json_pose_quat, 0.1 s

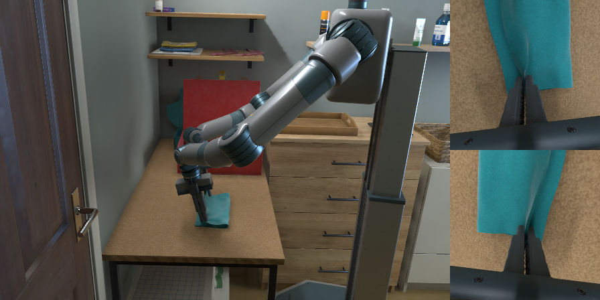R 566 -9 804, -23 -4 -97, 95 20 -23, 3. L 524 200 806, -24 -5 -97, -95 -19 24, 4. Base. Camera 167 1453 1548, 21 -92 -34, -97 -23 2
{"right": {"position": [0.566, -0.009, 0.804], "rotation": [0.076, -0.627, -0.770, 0.090], "gripper": 0.003}, "left": {"position": [0.524, 0.200, 0.806], "rotation": [0.096, 0.766, -0.631, -0.076], "gripper": 0.004}, "base": [0.000, 0.000, 0.000]}

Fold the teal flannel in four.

{"right": {"position": [0.567, -0.009, 0.804], "rotation": [0.076, -0.627, -0.770, 0.091]}, "left": {"position": [0.524, 0.201, 0.804], "rotation": [0.095, 0.766, -0.631, -0.077], "gripper": 0.000}}
